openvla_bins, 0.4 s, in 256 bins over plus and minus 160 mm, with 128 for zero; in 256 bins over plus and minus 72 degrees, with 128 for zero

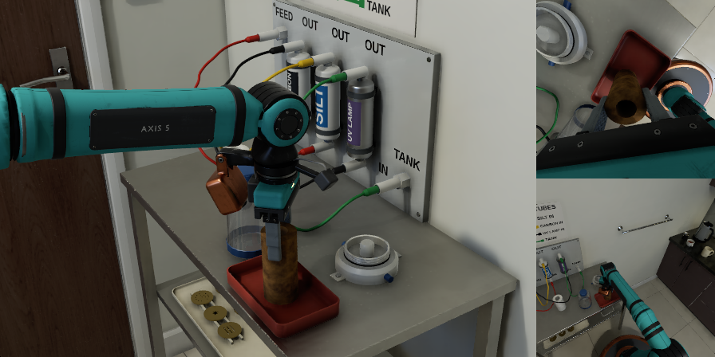R 19 104 1126, 4 89 46, -26 45 -85, 57. Camera 719, -4 -89 -46

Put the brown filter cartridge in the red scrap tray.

128 128 128 128 128 128 185
